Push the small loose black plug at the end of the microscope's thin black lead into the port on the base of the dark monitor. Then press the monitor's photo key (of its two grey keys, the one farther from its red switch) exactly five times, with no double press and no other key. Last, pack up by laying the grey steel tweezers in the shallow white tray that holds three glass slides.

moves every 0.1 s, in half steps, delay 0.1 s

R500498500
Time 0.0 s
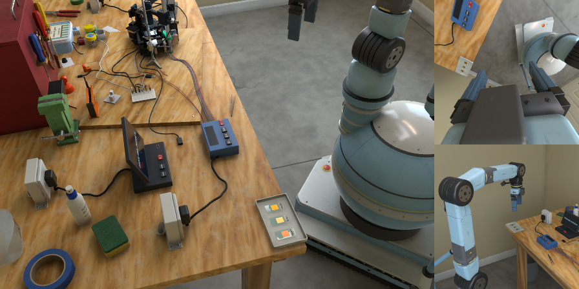C546 R547641490500600500552500586094e633577561

R486506499498502498500
R462518495496504496500
R436532492492508494500
R418542491488512492500
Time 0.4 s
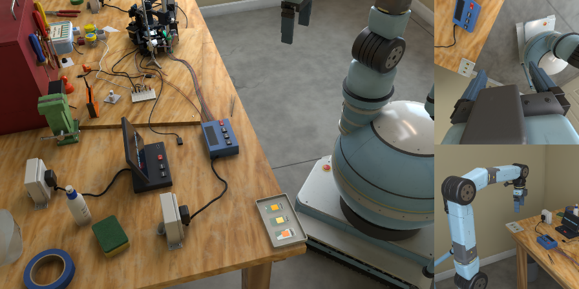C546 R542643490502600498553501585094e630577559

R408548491488514490500
R406550489486514491500
R408550489486514491500
R410550489486514491492
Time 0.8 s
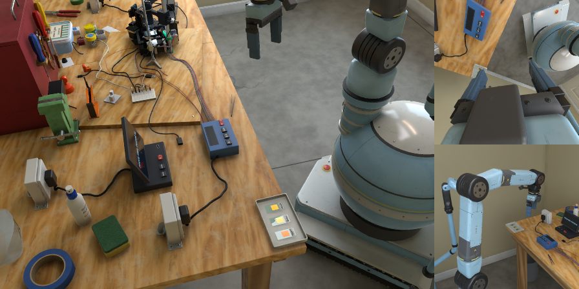C546 R522654487509599487562505578094e614578550

R410554489486514491500
R408554491484516489485
R410554489482518489500
R412556489482518489493
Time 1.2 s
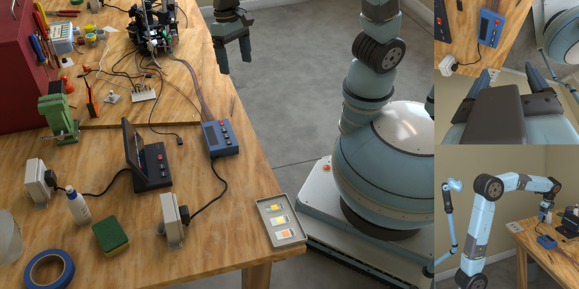C546 R502666485515596475571507570079e595583543

R413558487482518489500
R413560487482518487492
R418562489479520485500
R420566489477522485491e410554489
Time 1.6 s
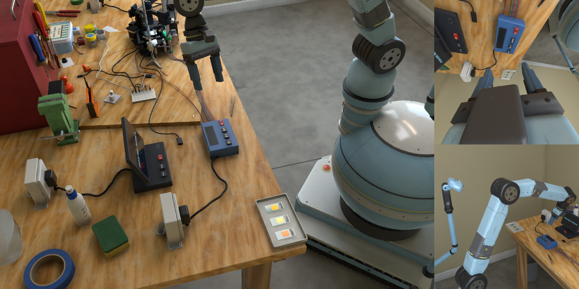C546 R483680482520589460581508559064e575592538

R424566489477522485500
R431566486477524485491
R440566490475524483500
R450562490475524483493
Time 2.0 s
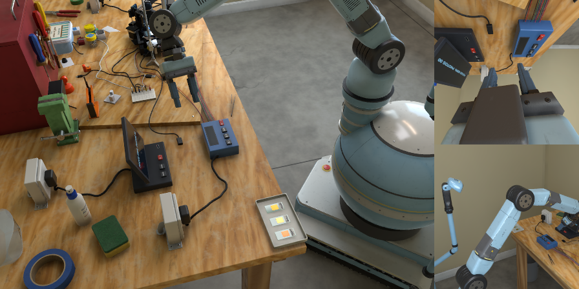C546 R467695480522578442590506542046e556604537

R460560491477524485500
R472552493480520487500
R482550495486514491500
R490548498
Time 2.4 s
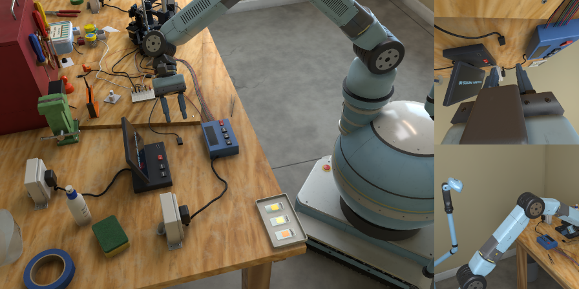C546 R458708478521565427596500527039e543615541

R498532498
R500514500
hold
hold
